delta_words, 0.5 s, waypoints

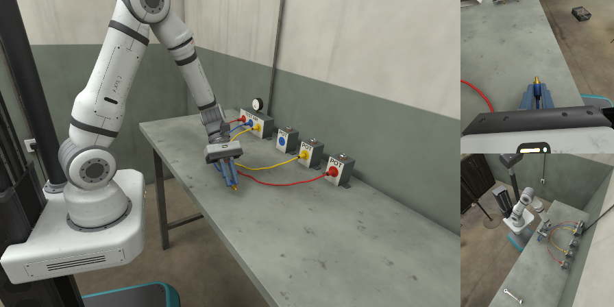R 25 447 653, 31 68 -66, -91 0 -42, 14. Base. Camera 494, 2 47 88, 100 -5 0

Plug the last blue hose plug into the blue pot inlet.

R right 44 up 34 away 87 ccw 31 tipleft 1 close 14 B500500500
